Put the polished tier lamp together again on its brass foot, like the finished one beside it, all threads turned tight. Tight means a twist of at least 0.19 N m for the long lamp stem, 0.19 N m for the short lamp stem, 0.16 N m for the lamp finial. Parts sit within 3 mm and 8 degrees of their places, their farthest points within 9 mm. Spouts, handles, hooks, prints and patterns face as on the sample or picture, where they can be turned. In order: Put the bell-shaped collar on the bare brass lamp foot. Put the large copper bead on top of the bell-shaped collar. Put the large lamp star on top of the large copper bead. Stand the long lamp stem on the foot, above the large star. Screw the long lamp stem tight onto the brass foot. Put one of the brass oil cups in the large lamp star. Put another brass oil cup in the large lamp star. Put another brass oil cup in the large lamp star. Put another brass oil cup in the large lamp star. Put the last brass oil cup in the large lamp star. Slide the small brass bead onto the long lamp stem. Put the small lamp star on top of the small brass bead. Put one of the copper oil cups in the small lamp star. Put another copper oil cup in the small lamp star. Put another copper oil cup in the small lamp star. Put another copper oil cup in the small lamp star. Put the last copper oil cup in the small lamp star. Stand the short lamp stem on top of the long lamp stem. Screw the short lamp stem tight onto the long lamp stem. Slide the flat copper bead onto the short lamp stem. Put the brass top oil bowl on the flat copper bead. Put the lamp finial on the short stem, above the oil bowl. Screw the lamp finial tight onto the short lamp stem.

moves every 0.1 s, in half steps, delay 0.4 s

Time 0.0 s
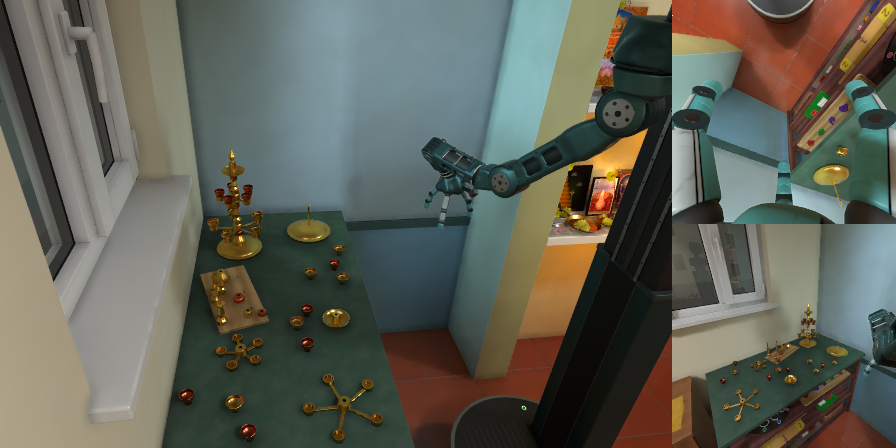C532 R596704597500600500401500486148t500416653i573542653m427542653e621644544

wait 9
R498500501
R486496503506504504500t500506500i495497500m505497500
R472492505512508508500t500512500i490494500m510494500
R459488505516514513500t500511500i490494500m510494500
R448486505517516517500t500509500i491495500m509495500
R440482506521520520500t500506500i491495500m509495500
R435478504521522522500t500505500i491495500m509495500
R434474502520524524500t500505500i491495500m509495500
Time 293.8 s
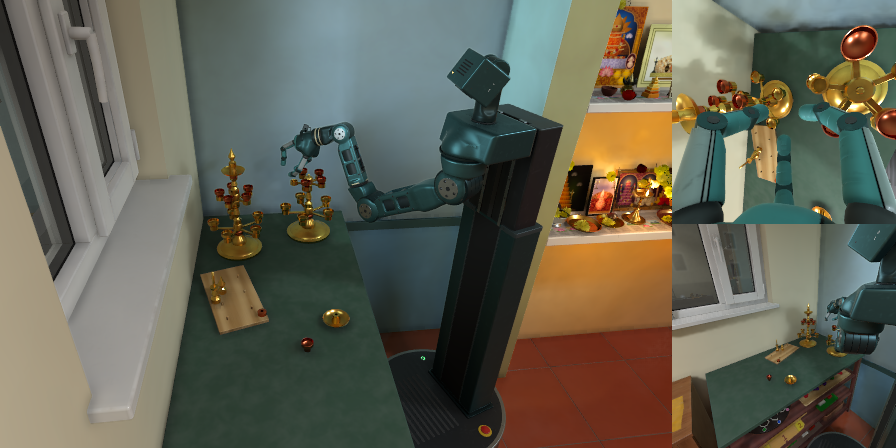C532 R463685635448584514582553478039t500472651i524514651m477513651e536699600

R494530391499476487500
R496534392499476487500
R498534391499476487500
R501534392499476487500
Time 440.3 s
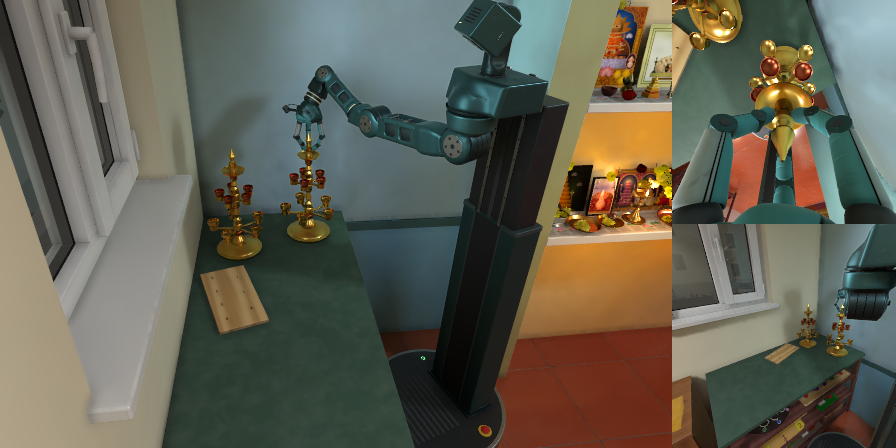C532 R479668653500600500578500563023t500479653i517510653m483510653e534632616

R500498500500602500500t500504498i495497497m505497497
R500498500502608499500t500502499i498499499m502499499
R500500500502606499500t500499500i500500501m499500500
R500498500500570500500t500499500i501501500
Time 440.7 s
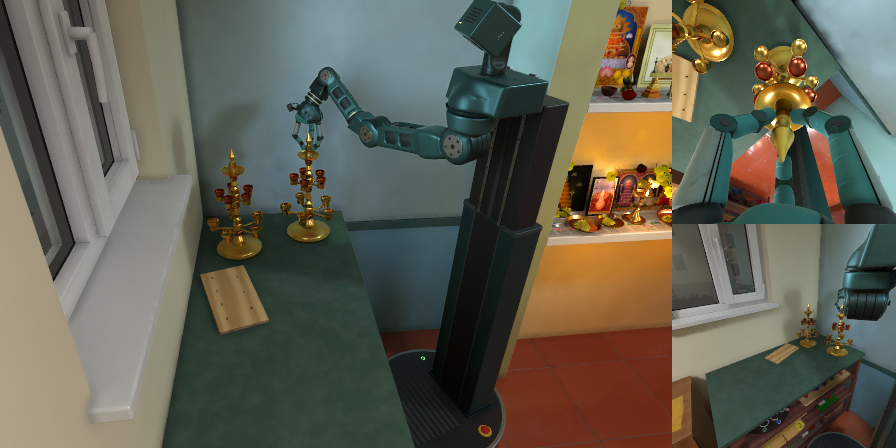C532 R479669653500600500595500530021t500480652i515509652m484509652e534640615

Rt500498500i501501500m499501500
Rt500498500i502501499m498501500
Rt500497500i503502500m497502500
Rt500498500
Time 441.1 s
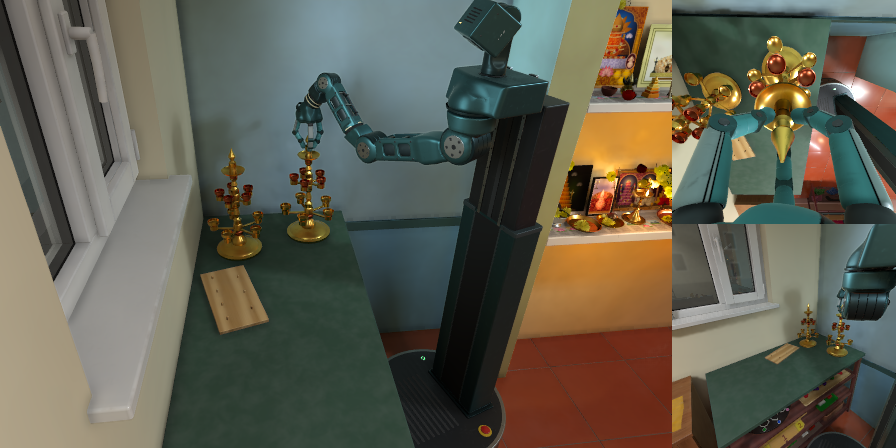C532 R479669653500600500591500458023t500479652i516509653m483510652e532651609

R499502498t500499500
Ri503502500m499501500
hold
hold
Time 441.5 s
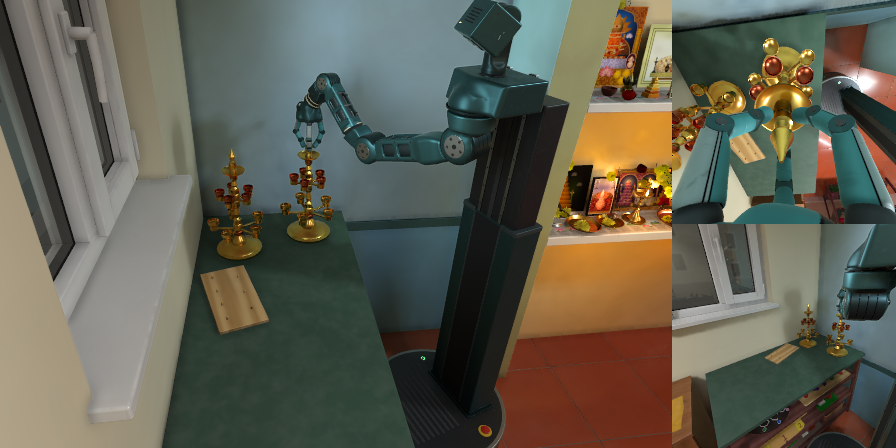C532 R479668654500600500589500454029t500476652i518510652m480511652e532651608

hold
hold
Rm499500500
hold
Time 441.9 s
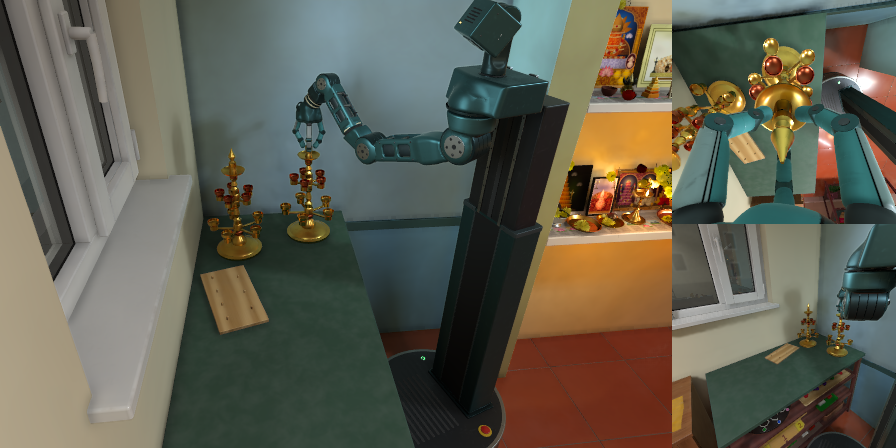C532 R479669653500600500589500454033t500475652i521512652m479512652e532651608

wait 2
R500500500500456500500
R500500500500412500500
R501498502501392502500
R501498502501394502500t500502500i498499500m502499500
R500498500498404501500t500505500i496498500m504498500
R499500498498412501500
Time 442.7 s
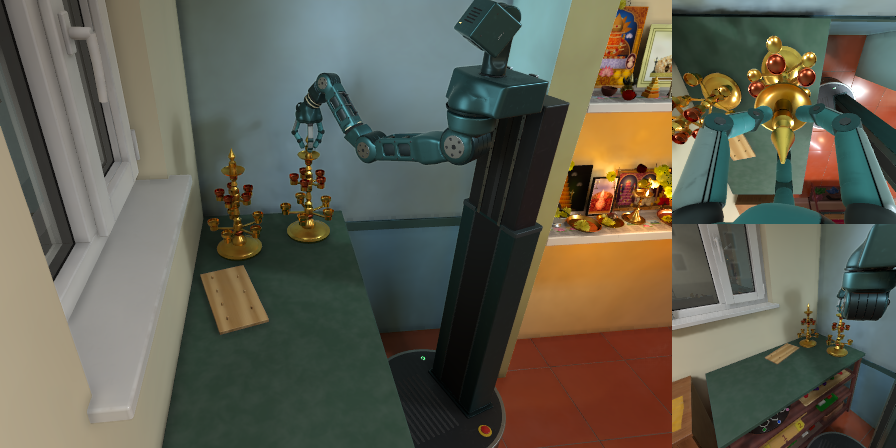C532 R479669653501600500596499473033t500475652i522513652m478513652e532650609

R499500498501430502500t500505500i496498500m504498500
R500500500t500505500i496498500m504498500
R501498502500506500500t500501500i499500500m501500500
R501500502500548500500t500503498i495497498m504498498
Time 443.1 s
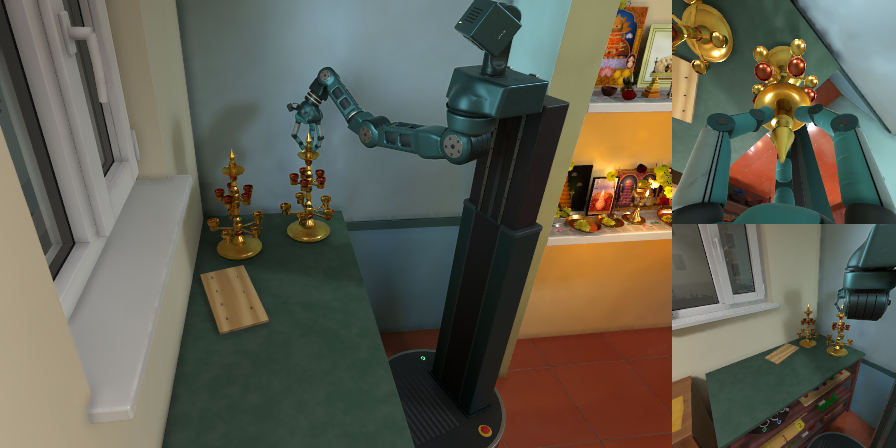C532 R479669653500600500590500544028t500478652i520511652m480511652e534640615

R500500500500576500500t500505497i493496496m506496496
R500500500500594500500i495497497m505497497
R500500500500602500500t500504498i496498498m504498498
R500500500500608500500t500502500i499499500m501499500
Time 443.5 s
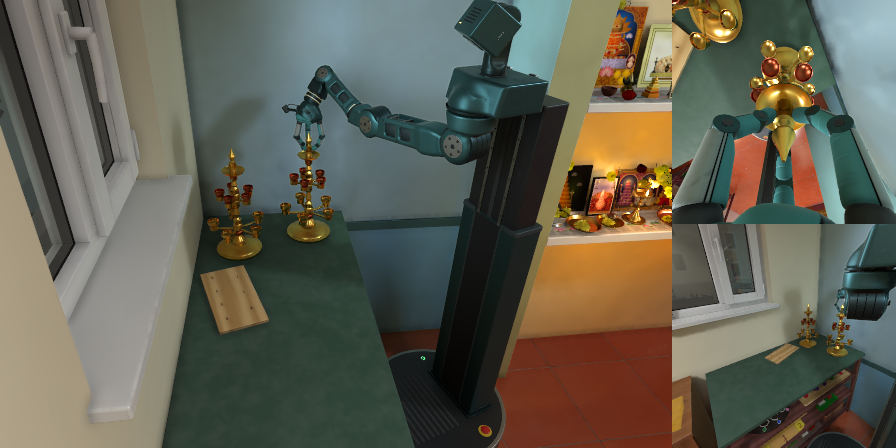C532 R479668653500600500582500558023t500480653i518510653m483510653e534632616

R500498500500606500500t500499500i501500500m499500500
R500498500500572500500t500499500i501501500m499501500
R500500500502524499500t500498500i502501500m498501500
R499502498502466499500t500497500i503501500m498501500
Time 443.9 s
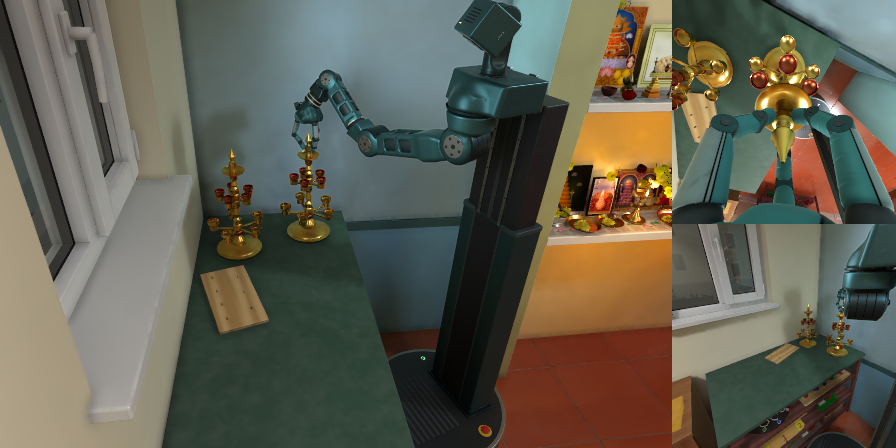C532 R479669653500600500600500493021t500480652i516509652m484509652e534647612

R501502497499420498500t500496500i504502500m497502500
R502500499499396498500
R501498502498392501500t500502500i499500500m501499500
R500498500499398503500t500505500i497498500m504498500
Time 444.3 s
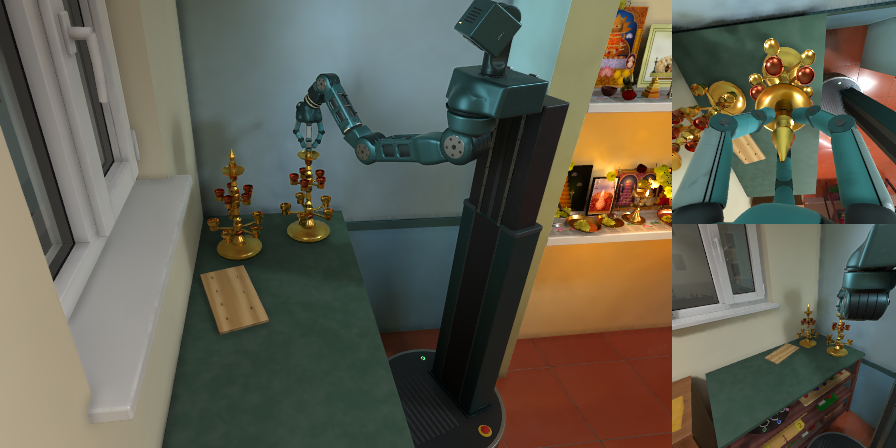C532 R479669653500600501590500456025t500479653i518510652m482511652e532651608

R500498500499404503500t500505500
R499500498499426503500t500505500i497498500m504498500
Rt500501500i501500500m502499500
R502500499500510500500t500503498i496498498m504498498
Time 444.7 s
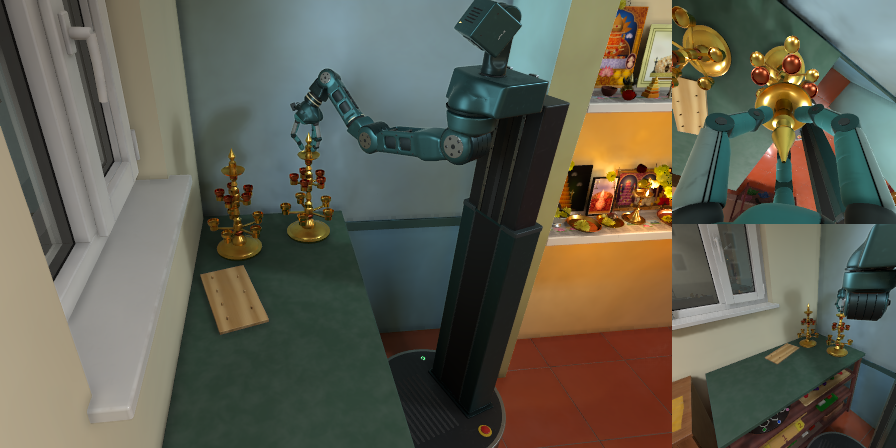C532 R479669653501600500596499527030t500477653i520511652m480512652e534644613

R501500502501550497500t500506497i492495496m507496496
R500500500501578497500t500504498i495497498m503498498
R500500500500594500500t500505498i495497498m504498498
R502500499501604502500t500504498i496498498
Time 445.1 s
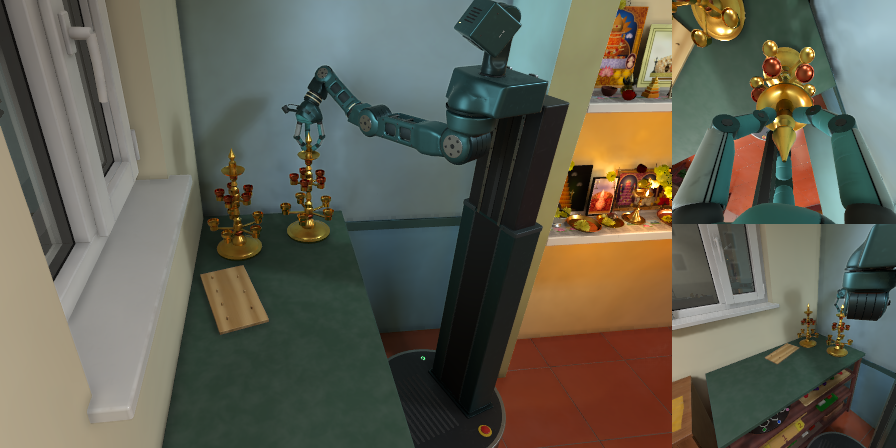C532 R479669653499600500578501562024t500480653i518511652m483510653e534631616

R502500499500608500500t500501499i498499499m502499499
R502500499500604500500t500499500i501500500m499500500
R500498500500566500500t500499500i501501500
R500500500502518499500t500498500i502501500m498501500
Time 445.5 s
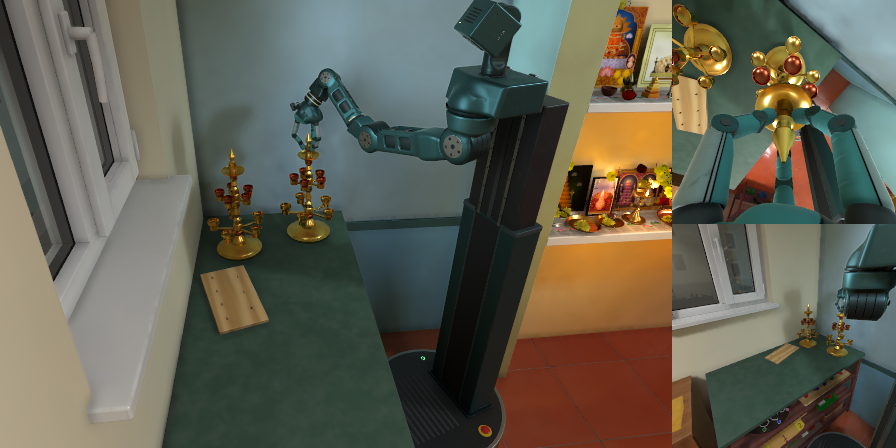C532 R479669653500600500599500510022t500481652i517510652m484509652e534644614

R500500500502462499500t500498500i503501500m498501500
R500500500499418498500t500497500m497502500
R500500500500396500500t500497500
R500500500498392501500t500502500i499500501m501499501
